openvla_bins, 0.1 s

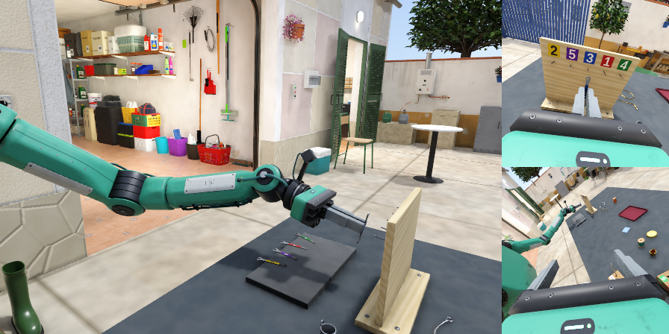R -480 66 -57, 64 22 74, 56 53 -64, 110. L 208 112 619, 79 36 -50, -58 18 -80, 5. Camera 388, 1 -97 -24

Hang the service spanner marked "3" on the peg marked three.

128 128 128 128 128 128 255 133 129 125 126 129 125 0
